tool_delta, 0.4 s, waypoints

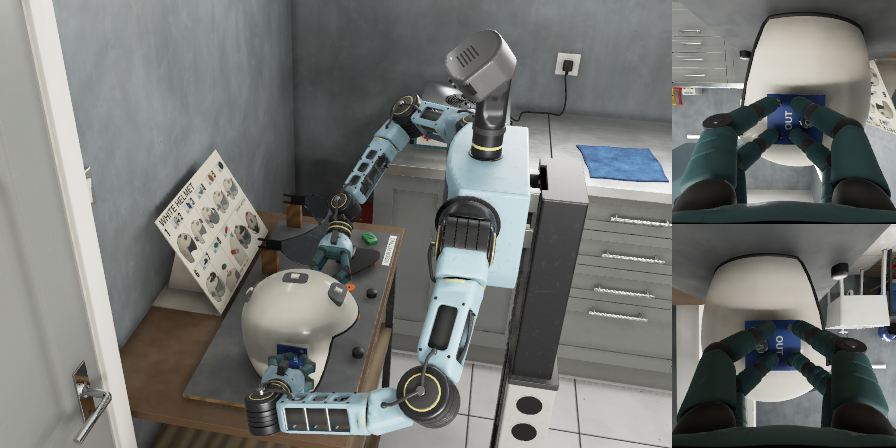R -12 1048 1444, -20 49 -85, 97 0 -22, 14, tips 19 -15 131, 19 15 131, -19 13 130, -19 -14 130. L -76 1050 1155, 20 33 92, -98 0 22, 11, tips 19 14 131, 19 -14 131, -19 -14 131, -19 14 130. Base. Camera 1189, 0 52 85, 100 -1 0

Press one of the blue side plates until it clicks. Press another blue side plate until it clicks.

R505501492500500502523t500488500i500512500m500525502r500475501 L503500491500501500501t500500499i500500500m500500502r500502503
